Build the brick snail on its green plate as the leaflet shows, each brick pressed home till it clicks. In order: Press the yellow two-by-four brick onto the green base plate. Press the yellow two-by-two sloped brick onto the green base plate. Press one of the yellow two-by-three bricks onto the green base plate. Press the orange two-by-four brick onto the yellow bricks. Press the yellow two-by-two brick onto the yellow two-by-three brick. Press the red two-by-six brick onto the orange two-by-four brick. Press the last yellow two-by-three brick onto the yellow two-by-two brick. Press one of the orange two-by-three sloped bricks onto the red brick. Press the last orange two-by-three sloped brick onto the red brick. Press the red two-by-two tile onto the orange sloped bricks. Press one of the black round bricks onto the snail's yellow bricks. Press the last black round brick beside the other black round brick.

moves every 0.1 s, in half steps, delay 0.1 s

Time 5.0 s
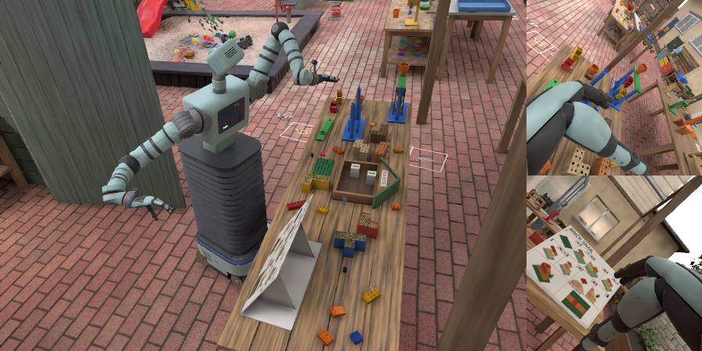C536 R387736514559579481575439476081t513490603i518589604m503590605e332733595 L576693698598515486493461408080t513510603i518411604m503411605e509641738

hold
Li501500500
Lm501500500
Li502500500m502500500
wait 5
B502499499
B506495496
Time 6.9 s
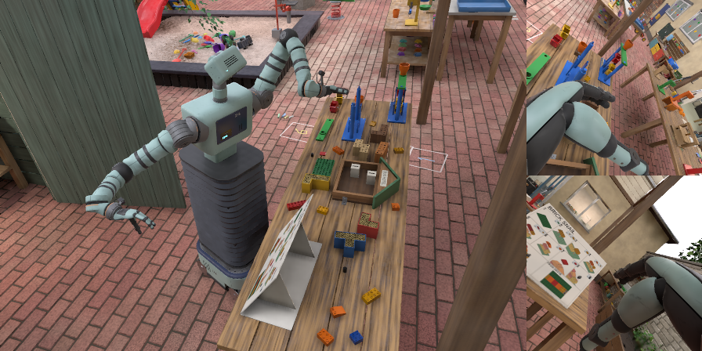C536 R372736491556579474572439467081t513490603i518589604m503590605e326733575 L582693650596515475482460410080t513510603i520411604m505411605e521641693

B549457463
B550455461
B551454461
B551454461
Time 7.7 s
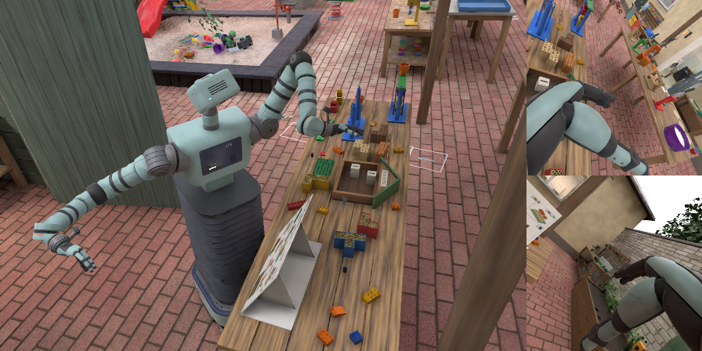C536 R334737448548579462562439451081t513490603i518589604m503590605e309733542 L575693555587515453462460416080t513510603i520411604m505411605e526641611

R500494507 B539465470
B535470474
B530475478
B524480482
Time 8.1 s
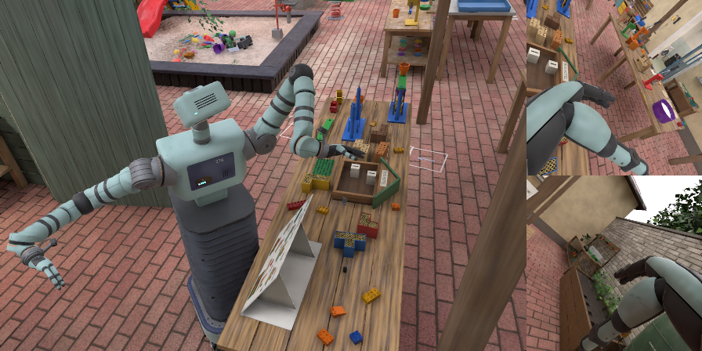C536 R317737435545579458557439446081t513490603i518589604m503590605e302733531 L566692520583515446454461420080t513510603i520411604m505411605e523641583

B518484486
B511490491
B505496496
hold
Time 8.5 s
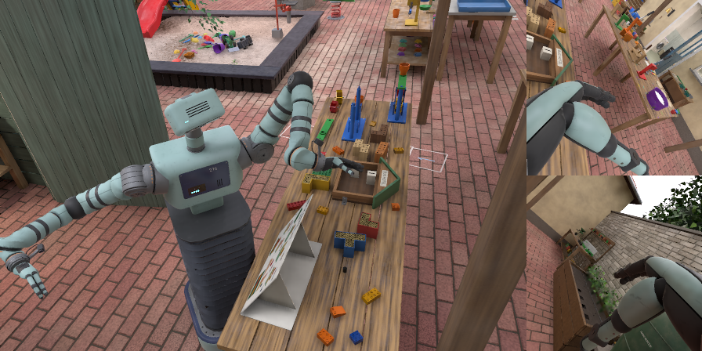C536 R309737430543579457555439444081t513490603i518589604m503590605e299733528 L562693505581515443452461422080t513510603i520411604m505411605e522641573

hold
hold
hold
hold
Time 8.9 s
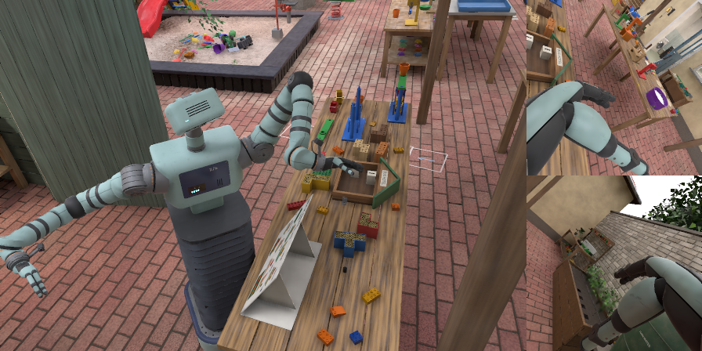C536 R310736431543579456556439444081t513490603i518589604m503590605e299733527 L563693506580515442452460422080t513510603i520411604m505411605e522641572

hold
hold
hold
L504498505497500501500
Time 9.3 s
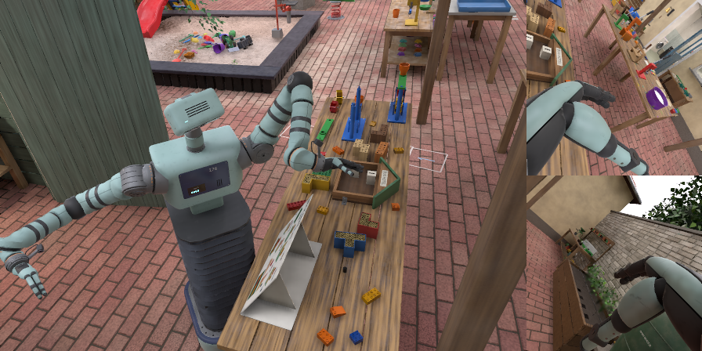C536 R310736431543579456556439444081t513490603i518589604m503590605e299733527 L562693506580515442451460422080t513510603i520411604m505411605e522641572

L511498504488494504500
L525498508465484512500
L545500515438472521500
L564506522411458531500e546544544
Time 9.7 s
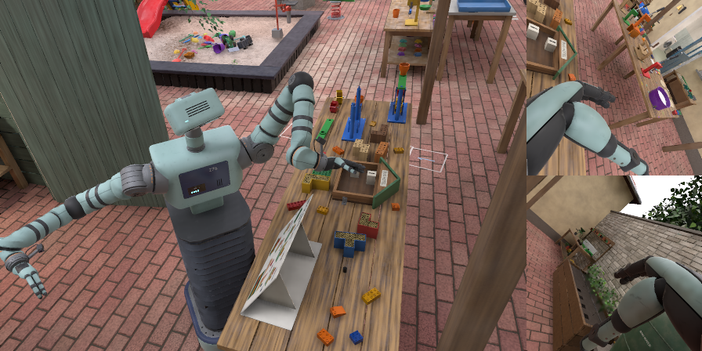C536 R309737431543579456555439444081t513490603i518589604m503590605e299733527 L567692507585509447461443428080t513510603i520411604m505411605e525643576

L577520528392442540500e560562548
L583542525378428548500e566578545
L582566512368416556500e569592537
L572590492366404567500e568608522
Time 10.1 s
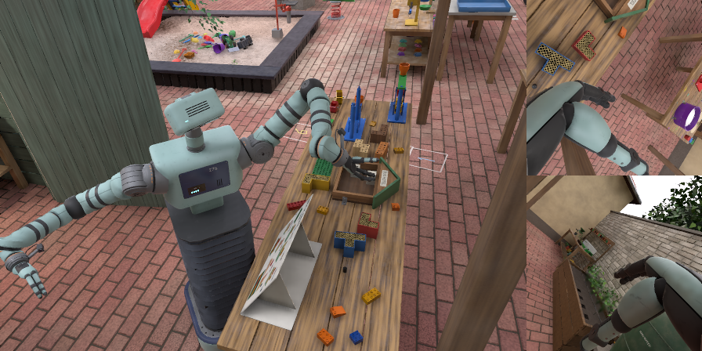C536 R310736431543579456556439444081t513490603i518589604m503590605e299733527 L584700513599510487510401494080t513510603i520411604m505411605e540660586

L556608466373398575500e565620504
L537620438383394581500e558626481
L517620414398394588500e546620462
L494612389413402590500e534608443
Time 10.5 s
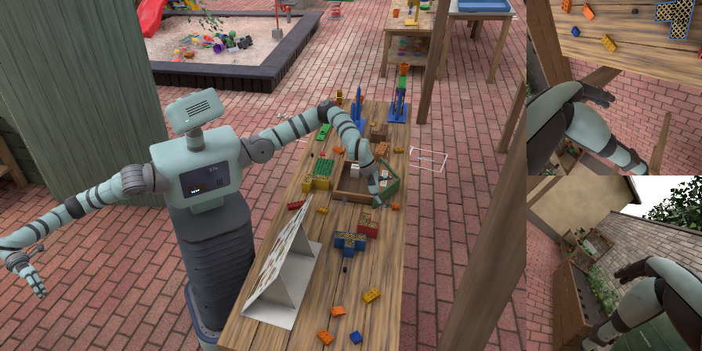C536 R310736431543579456556439444081t513490603i518589604m503590605e299733527 L594727504566572523518455588080t513510603i520411604m505411605e553688582

L479596380430412586500e522598432
L471578382444424578500e512586430
L465560395457436567500e503568437
L465544411469450556500e498552445
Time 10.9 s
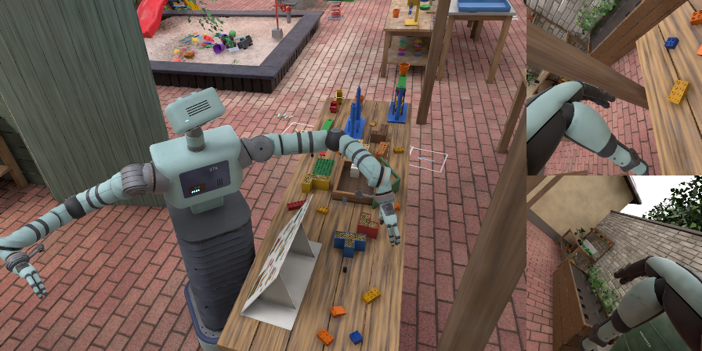C536 R310736431543579456556439444081t513490603i518589604m503590605e299733528 L587749478498600500467499595080t513510603i520411604m505411605e556707567

L474526435478466540500e497534458
L484514465488480523500
L494504487
L498498499
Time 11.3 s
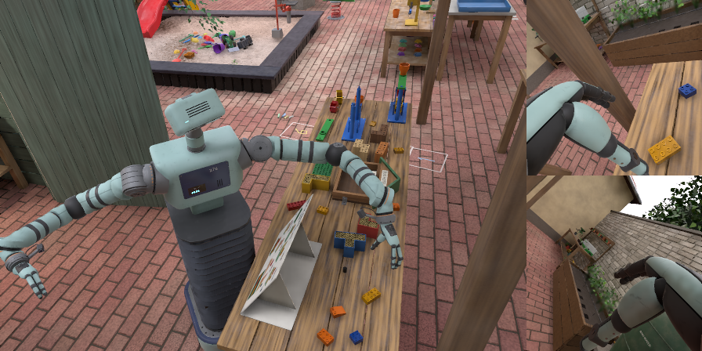C536 R310736431543579456556439444081t513490603i518589604m503590605e299733528 L581754464473595484447499585080t513510603i520411604m505411605e555712560

hold
hold
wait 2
L500496504
L500494504
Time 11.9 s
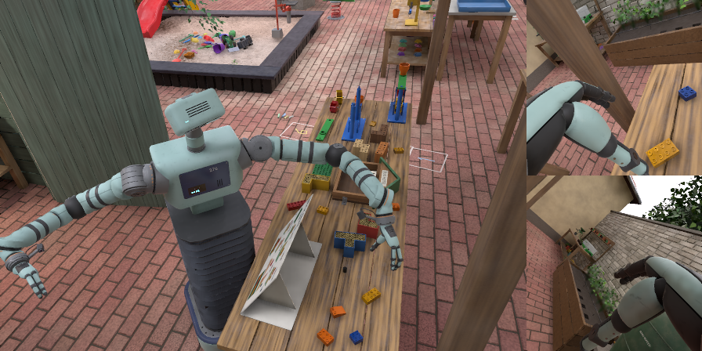C536 R310736431543579456556439444081t513490603i518589604m503590605e299733528 L581754464474595484447500585080t513510603i520411604m505411605e555712561

L500494504
hold
hold
L501522503t500498501i500505501m500502500
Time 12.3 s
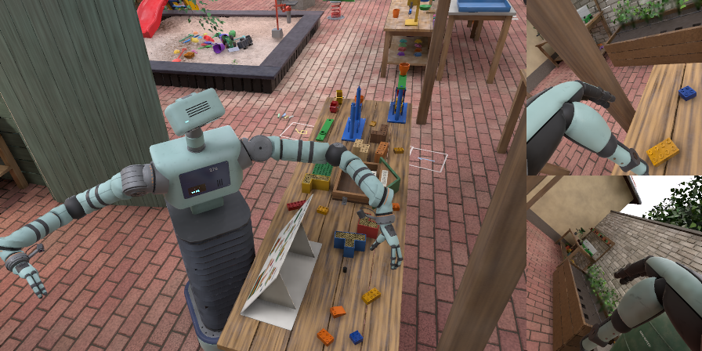C536 R310736431543579456556439444081t513490603i518589604m503590605e299733528 L581754465474595484447500585080t513510603i520411604m505411605e555711561

L502548504t500493501i500510501m500508500
L505566503t500488501i500514501m500512500
L505580503t500488501i500512500m500512500
L502582504i500511500m500512500
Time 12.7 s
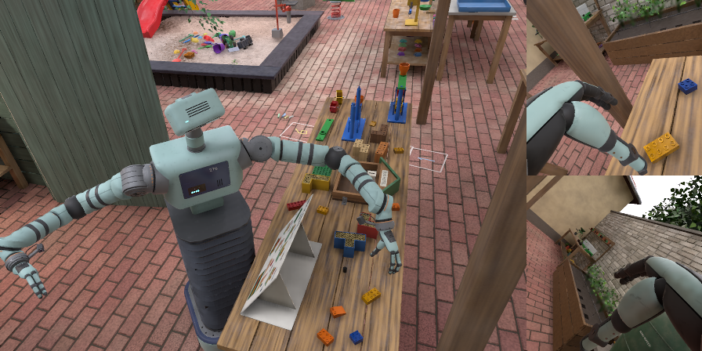C536 R310736431543579456556439444081t513490603i518589604m503590605e299733528 L582766465474595484447500585069t513503604i520423606m505420605e554719560

L499578502t500494499i500504500m500511500
L496564500t500497498i500504500m500505500
L492546498t500493499i500503500m500505500
L494524499t500498500i500504500
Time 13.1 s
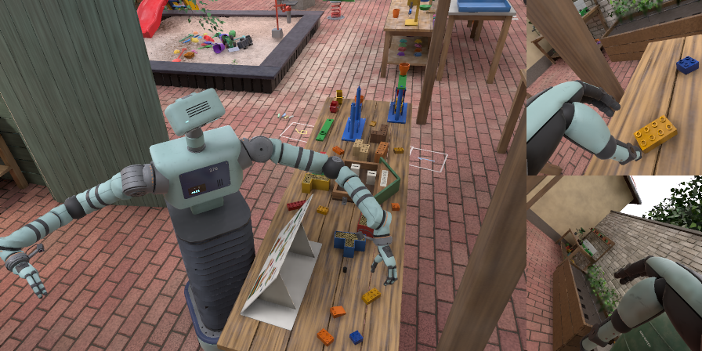C536 R310736431543579456556439444081t513490603i518589604m503590605e299733528 L582782465474595484447500585051t513494605i520430606m505430605e551727557

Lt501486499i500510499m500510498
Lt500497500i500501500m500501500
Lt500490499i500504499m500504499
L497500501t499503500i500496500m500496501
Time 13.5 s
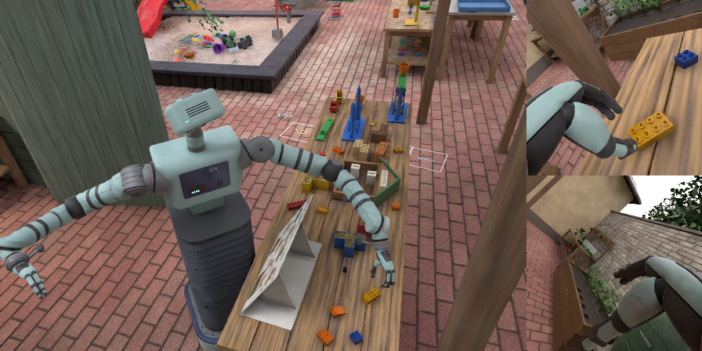C536 R310736431543579456556439444081t513490603i518589604m503590605e299733528 L581784465474595484447500585037t513486604i520436605m505436605e551728557

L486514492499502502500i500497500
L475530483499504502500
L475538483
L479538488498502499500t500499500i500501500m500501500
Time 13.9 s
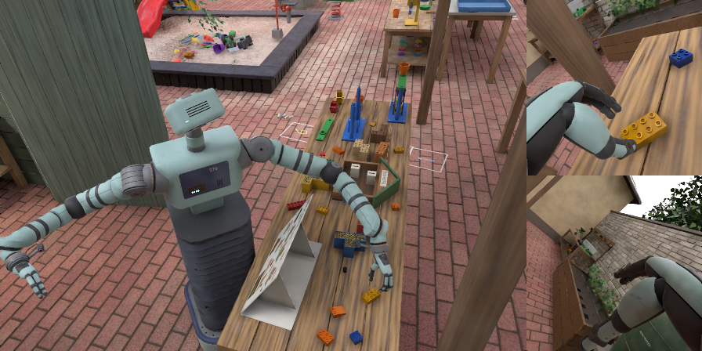C536 R310736431543579456556439444081t513490603i518589604m503590605e299733528 L578789462473595484448500586042t512488604i520433605m505433605e549731554

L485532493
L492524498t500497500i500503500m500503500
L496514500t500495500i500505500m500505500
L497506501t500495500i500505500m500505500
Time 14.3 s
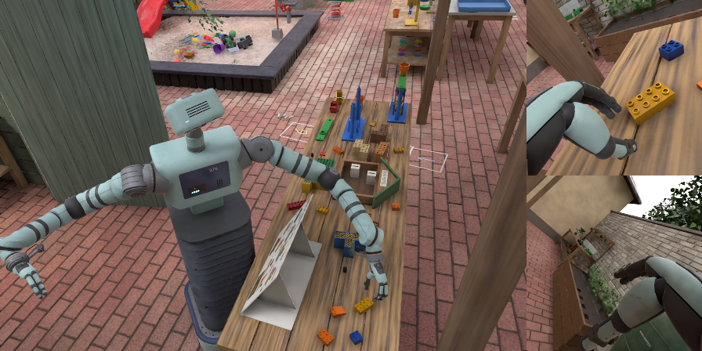C536 R310736431543579456556439444081t513490603i518589604m503590605e299733528 L575796460473595484449500586038t513486604i520435605m505435605e547735552

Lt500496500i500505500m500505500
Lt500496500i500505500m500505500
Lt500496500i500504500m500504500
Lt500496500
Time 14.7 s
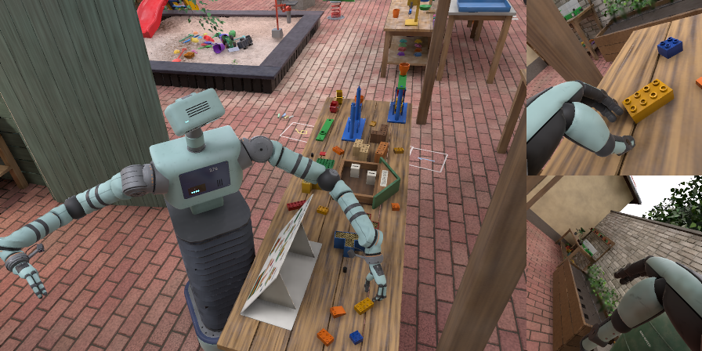C536 R310736431543579456556439444081t513490603i518589604m503590605e299733528 L575797460473595484449500586027t513481604i520441605m505441605e547735552

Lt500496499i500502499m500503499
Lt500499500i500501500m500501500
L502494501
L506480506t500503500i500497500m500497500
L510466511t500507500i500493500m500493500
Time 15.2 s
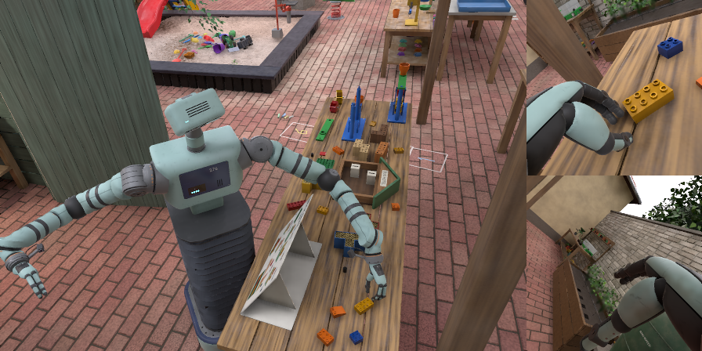C536 R310736431543579456556439444081t513490603i518589604m503590605e299733528 L575796460473595484449500586022t513478604i520444605m505444605e548734553

L513456513t500509500i500490500m500490500
L515454514t500508500
L513458513i500495500m500495500
L510466511
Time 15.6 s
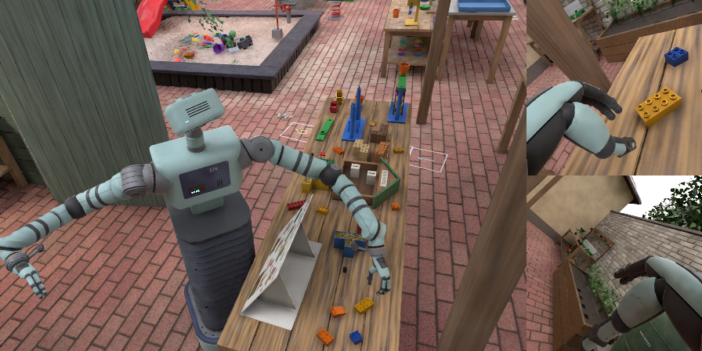C536 R310736431543579456556439444081t513490603i518589604m503590605e299733528 L578788463473595484449500586040t513487604i520434605m505434605e550730556

L506480506
hold
hold
hold
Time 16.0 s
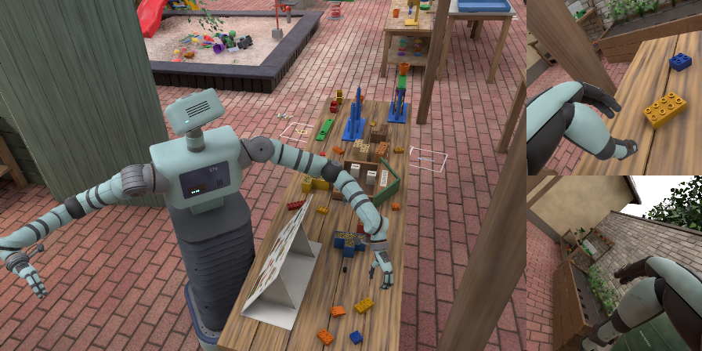C536 R310736431543579456556439444081t513490603i518589604m503590605e299733528 L579784463473595484449500586042t513488604i520433605m505433605e551728557

L481498481
L463498464500498500500
L460496457
L463496461
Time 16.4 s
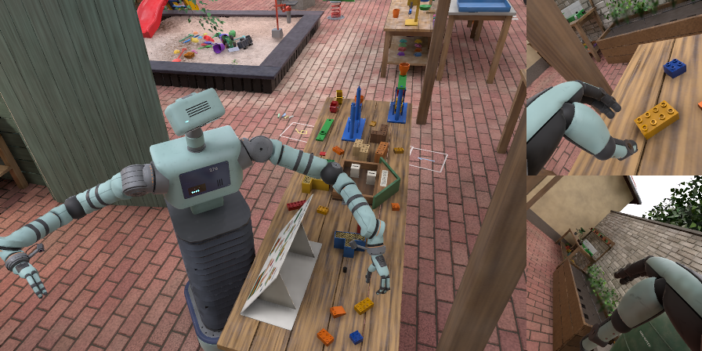C536 R310736431543579456556439444081t513490603i518589604m503590605e299733528 L573785457473595484448500585042t513488604i520433605m505433605e550729552

L478496478e498496480
hold
hold
L501496503
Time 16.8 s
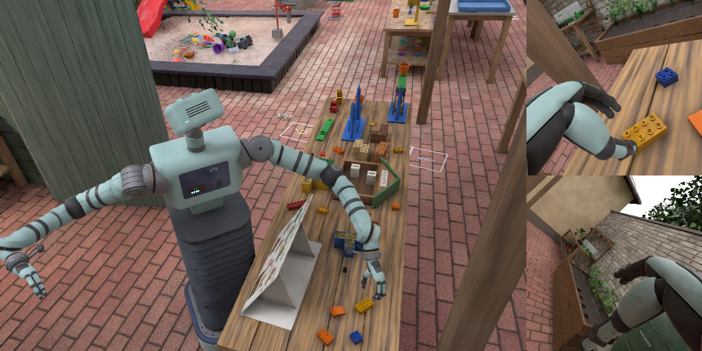C536 R310736431543579456556439444081t513490603i518589604m503590605e299733528 L571785454473595484448500585042t513488604i520433605m505433605e550728550

L497500501
L491518495
L487534490
L487538490
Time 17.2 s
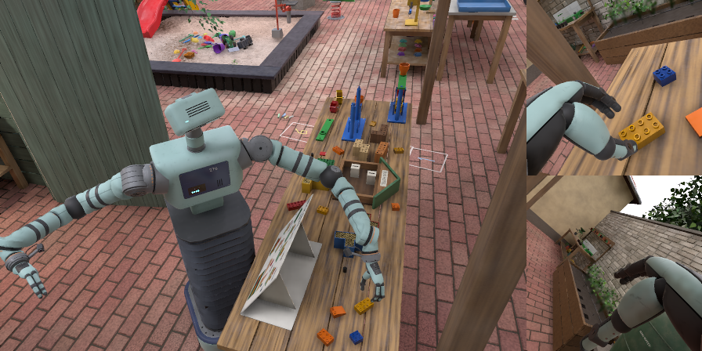C536 R310736431543579456556439444081t513490603i518589604m503590605e299733528 L569789452473595483448500585042t513488604i520433605m505433605e548731548

L486536492t500499500i500502500m500502500
L490530494t500495500
L494522499t500497500
L496512500t500495500i500505500m500505500
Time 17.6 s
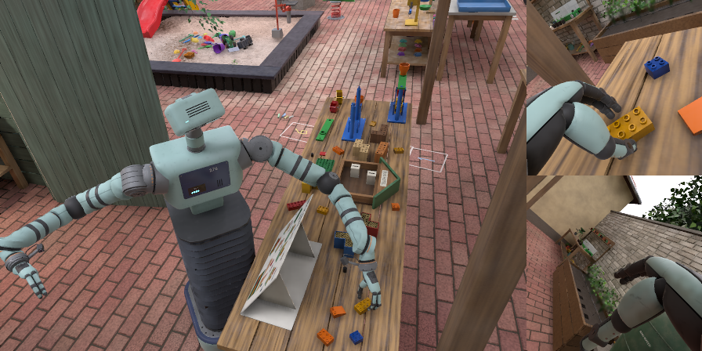C536 R310736431543579456556439444081t513490603i518589604m503590605e299733528 L567796451473595484448500585038t513485604i520435605m505435605e546735546

L497506501t500496500m500505500
Li500504500m500505500
Lt500497500i500504500m500505500
Lt500497500i500504500m500504500
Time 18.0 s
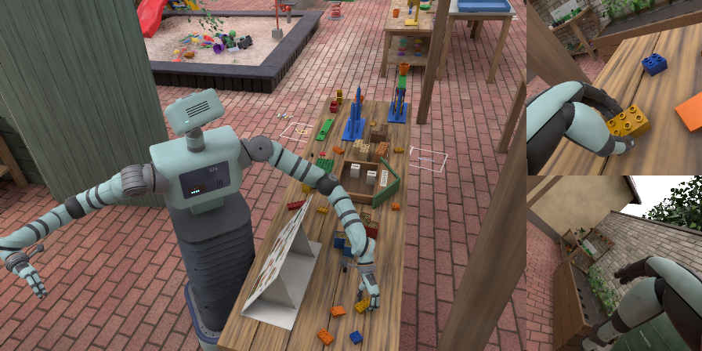C536 R310736431543579456556439444081t513490603i518589604m503590605e299733528 L566797450473595483448500585029t513482604i520440605m505440605e545736545

Lt500499500i500499500m500501500
Lt501491498i500502499m500503498
Lt501483495i499506498m500507497
L502494501t502479494i499510498m500510496
L501472503
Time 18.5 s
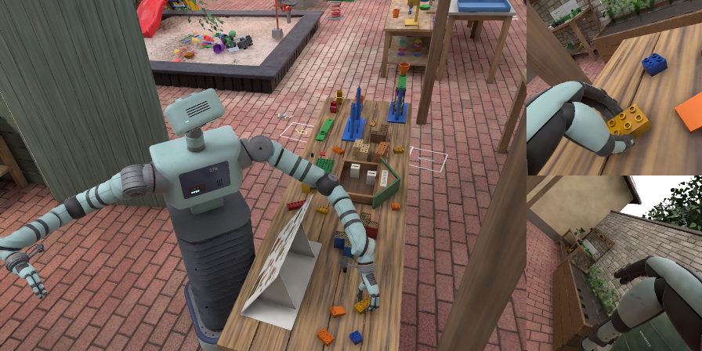C536 R310736431543579456556439444081t513490603i518589604m503590605e299733528 L566797450473595484448500585027t513480604i520440605m505441605e545735545

L499444502i499511498m499511497
L501420503i499510498
L501404503
L501396503t501480494
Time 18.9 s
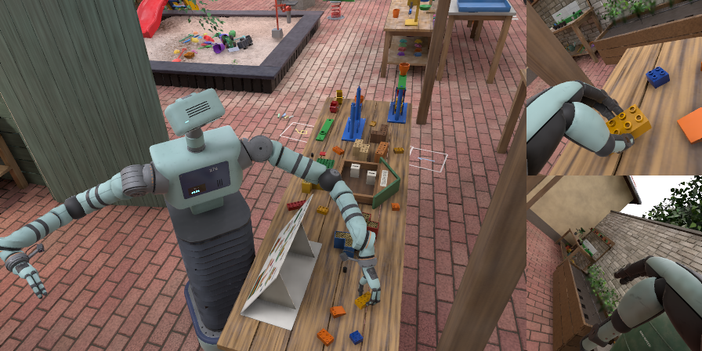C536 R310736431543579456556439444081t513490603i518589604m503590605e299733528 L567784450474595483448500585026t513480604i520441605m505442605e550728549

L499394502
L499394502
L501394503
L501392503
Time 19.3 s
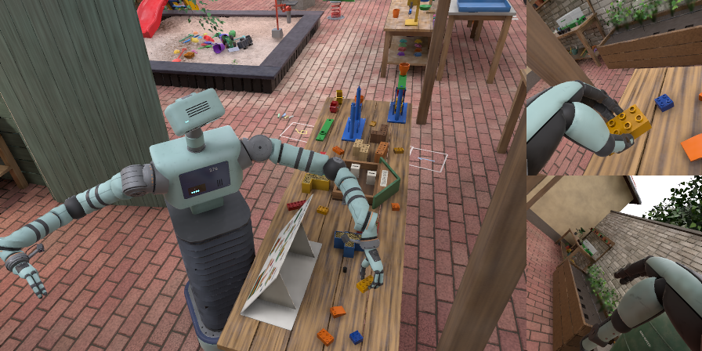C536 R310736431543579456556439444081t513490603i518589604m503590605e299733528 L566761450474595483448501585026t513480604i520441605m505442605e553717551

L499394502
L499408502
L501424503
L501456503
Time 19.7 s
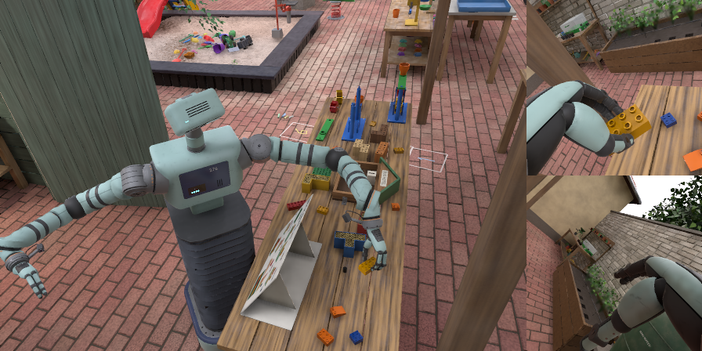C536 R310736431543579456556439444081t513490603i518589604m503590605e299733528 L566740450474595483448501585026t513480604i520441605m505442605e554708550

L502484501
hold
hold
hold
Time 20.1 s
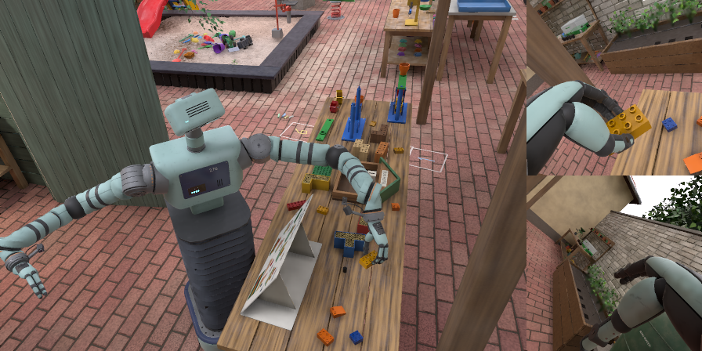C536 R310736431543579456556439444081t513490603i518589604m503590605e299733528 L567737450473595484448500585026t513480604i520441605m505442605e554707550

B498502500
B493505500
B488509500
B484513500
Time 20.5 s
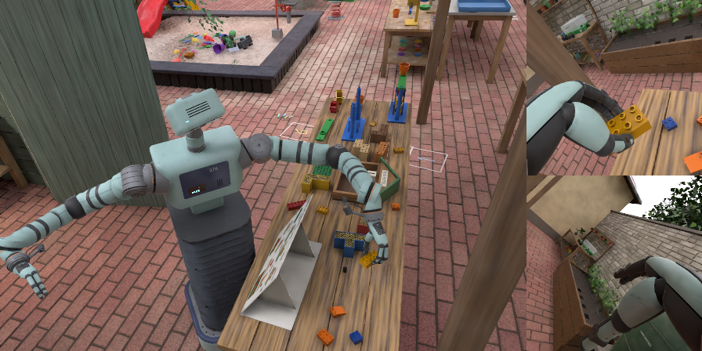C536 R310737432543579457556439444081t513490603i518589604m503590605e300733531 L567737452474595484448500585026t513480604i520441605m505442605e555707554

B480517500
B475521500
B471524500
B467527500
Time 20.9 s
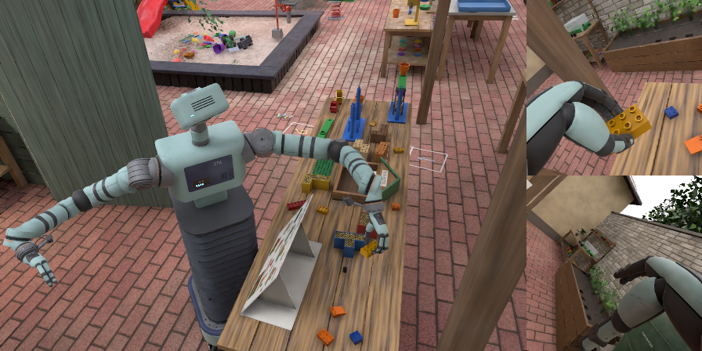C536 R314737445543579456556439444081t513490603i518589604m503590605e304733545 L571737465473595484448500585026t513480604i520441605m505442605e559707567

B463530500
B460533500
B457535500
B454537500
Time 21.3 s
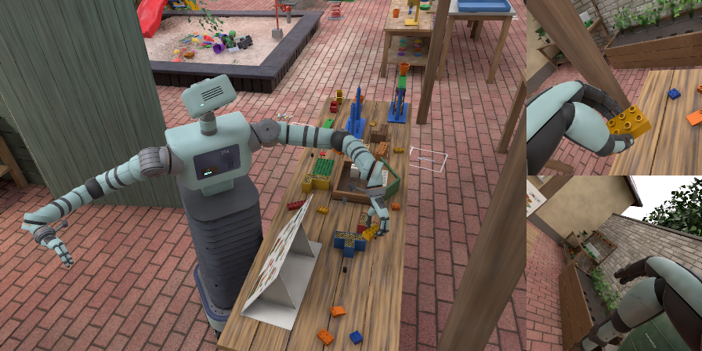C536 R320736466543579456556439444081t513490603i518589604m503590605e310733566 L577736486474595484448500585026t513480604i520441605m505442605e566707589

B451540500
B449542500
B448543500
B447543500
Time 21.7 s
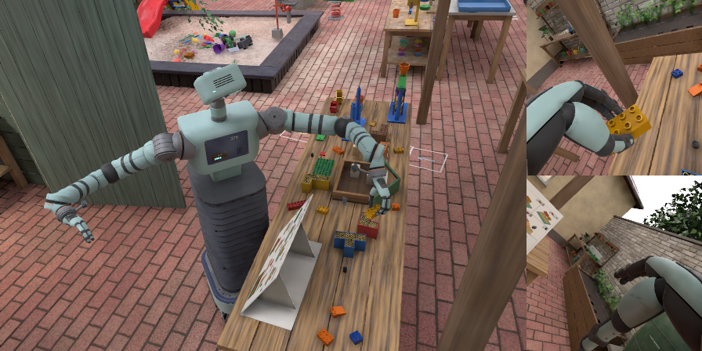C536 R328736494543579456556439444081t513490603i518589604m503590605e318733594 L585737513473595484448500585026t513480604i520441605m505442605e574707616

B445544500
B444545500
B444546500
B445546500
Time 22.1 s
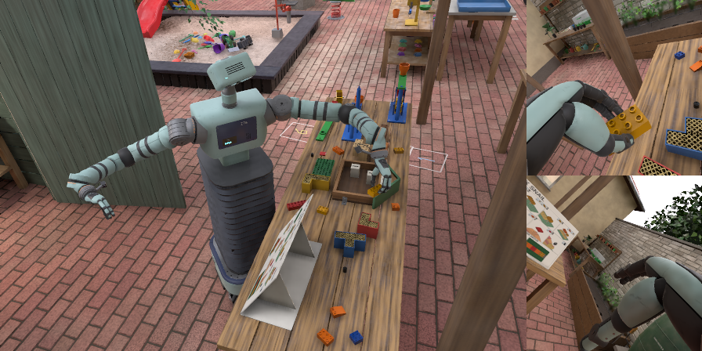C536 R337736524543579456556439444081t513490603i518589604m503590605e327733625 L594737543473595484448500585026t513480604i520441605m505442605e583707647

B445545500
B446544500
B448542500
B450541500
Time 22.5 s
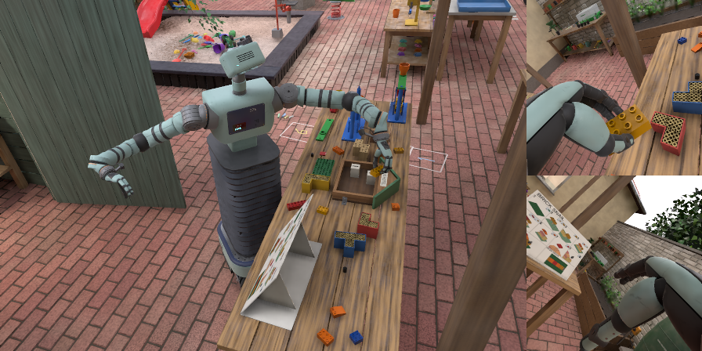C536 R346736554543579456556439444081t513490603i518589604m503590605e336733654 L603737574473595483448500585026t513480604i520441605m505442605e591707677

B452539500
B454537500
B456535500
Lt500480494m500510496 B460533500
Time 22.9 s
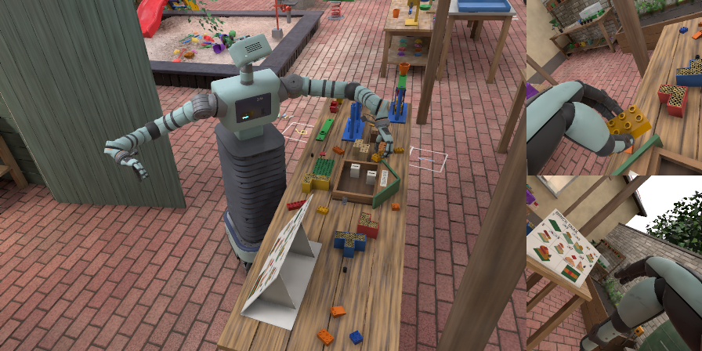C536 R353736580543579456556439444081t513490603i518589604m503590605e343733680 L610737600473595483448500585026t513480604i520441605m505442605e599707702

B464530500
B468527500
B471523500
B475520500
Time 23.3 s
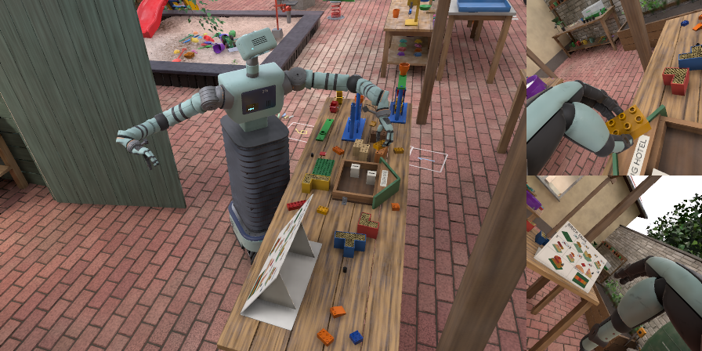C536 R359736600543579456556439444081t513490603i518589604m503590605e349733698 L616737620473595483448500585026t512480604i520441605m505441605e604707720

B480517500
L497496501 B484513500
B489509500
B494505500
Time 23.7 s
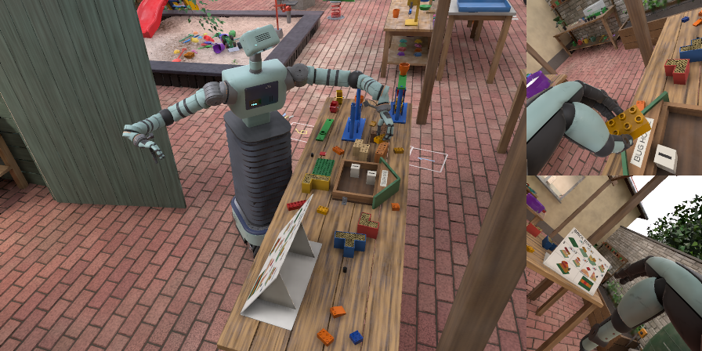C536 R362736611543579456556439444081t513490603i518589604m503590605e351733707 L619737630473595483448500585026t512480604i520441605m505441605e607707730

hold
hold
hold
Lt503480494
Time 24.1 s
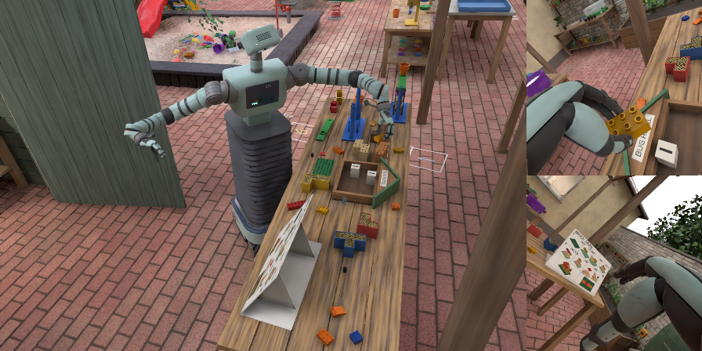C536 R363736611543579456556439444081t513490603i518589604m503590605e351733708 L619737631473595484448500585026t512480604i520441605m505441605e607707730

hold
hold
hold
hold
